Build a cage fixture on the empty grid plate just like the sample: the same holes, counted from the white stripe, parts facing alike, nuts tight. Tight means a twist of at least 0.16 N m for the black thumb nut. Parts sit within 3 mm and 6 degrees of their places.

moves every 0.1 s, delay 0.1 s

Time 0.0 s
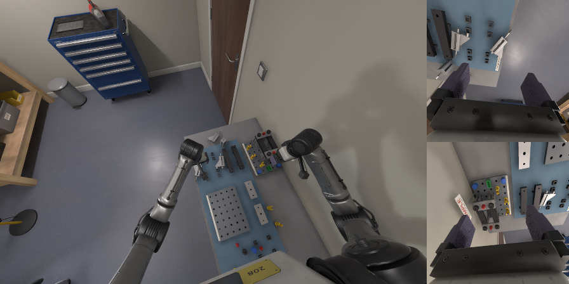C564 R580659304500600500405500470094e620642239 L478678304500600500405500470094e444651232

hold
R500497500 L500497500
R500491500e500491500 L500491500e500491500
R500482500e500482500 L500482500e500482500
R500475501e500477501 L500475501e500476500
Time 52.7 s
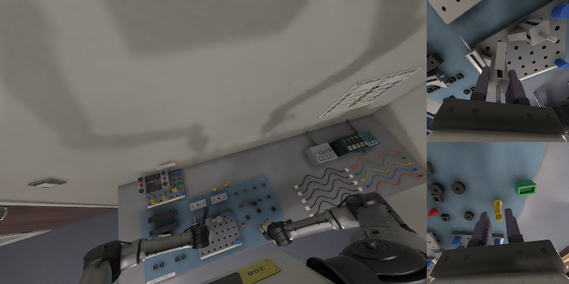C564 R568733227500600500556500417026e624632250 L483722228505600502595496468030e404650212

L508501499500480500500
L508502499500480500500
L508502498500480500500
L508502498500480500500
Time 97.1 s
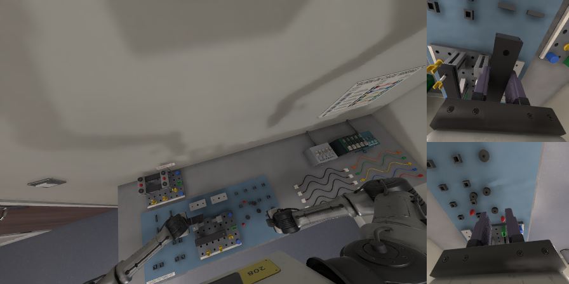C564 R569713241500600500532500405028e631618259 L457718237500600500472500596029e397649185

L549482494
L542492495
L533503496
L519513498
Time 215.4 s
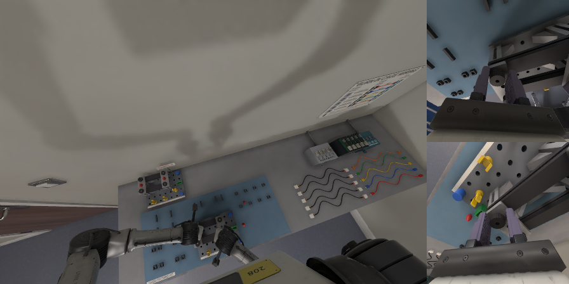C564 R508722223500600500401500517031e573650181 L469722230500600500598500483031e396641223

R500500501500445500500 L500500500500445500500
R500500500500445500500 L500500500500445500500
R500500500499446500500e516509547 L500500500500446500500
R500500500499446500500 L500500500500445500500
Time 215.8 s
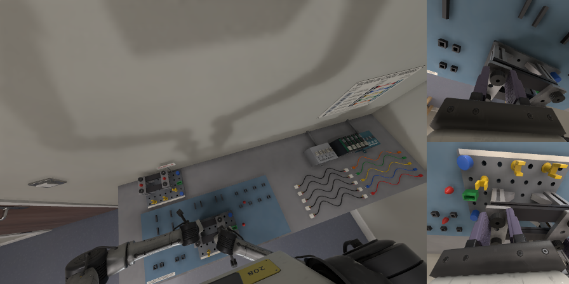C564 R508722223500600500419501442031e583656199 L469722230501600499581500558031e396646209

R500500500500445500500 L500500500500445501500
R500500499499445500500 L500501500500445501500
R500500500499445500500 L501501500500445500500
R500500501499445500500 L500500500500446500500
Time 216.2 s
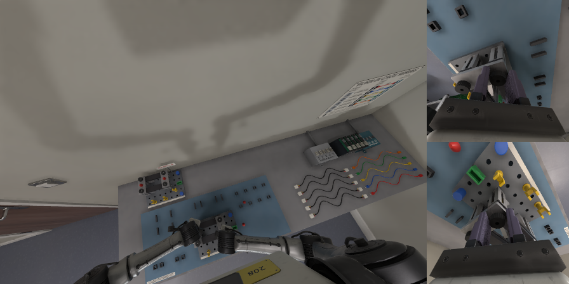C564 R508722223501600500485500401031e587658218 L469722230500600499515501599031e400650195

R500500500500445500500 L500500500500446500500
R500500501500446500500 L500500500500445501500
R500500500499445500500 L500500500500445501500e521507471
R500500500499445500500 L501500500500445500500
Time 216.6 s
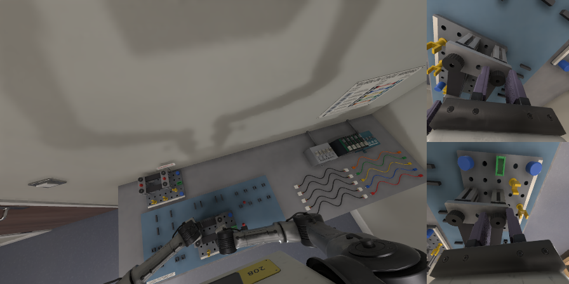C564 R508722223501600500559500420031e586658235 L469722230500600499441501580031e407654182

R499500500499445501500 L500500501500445500500
R499500500499446500500e485493541 L501500499500445500500
R500500500500445500500 L500500499500445501500
R500500501500448500469 L500500500500448501469
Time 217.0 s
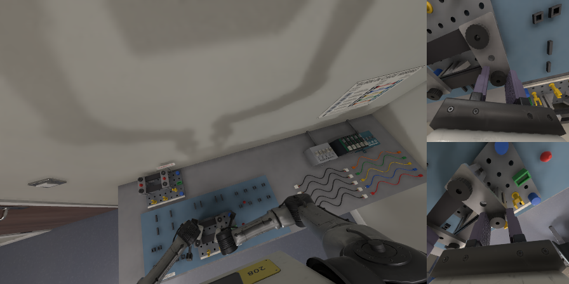C564 R508722223500600500599500486031e582656251 L469722230501600499401501514031e418656169

R501500500499463500500 L500500500500464500500
L500500500500485500500
R499500499500515500500 L499500501501515500500
R500500500500541500500 L501500500501540500500
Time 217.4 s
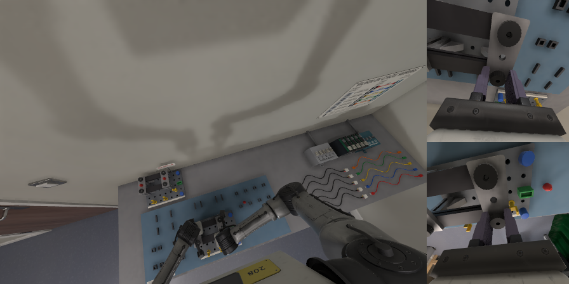C564 R508722223500600500596500527024e576654262 L469722230501600499403500474028e429656162

R499500500500553500500 L500500500500552500500e463498528
R499500500500556500500 L500500500500555500500
R499500500500556500500 L500500500500555500500
R500500500500556500500 L500500500500555500500
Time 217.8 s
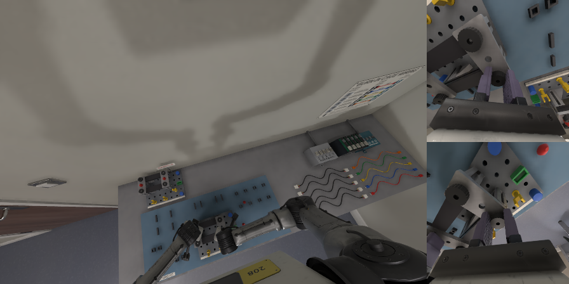C564 R508722223500600499589500455023e583657249 L469722230500600500411500546023e416655172

R500500500501555500500 L500500500500555500500
R500500500501555500500 L500500500500555500500
R499500500500555500500 L500500500500555500500
R499500500500555500500 L500500500500554500500
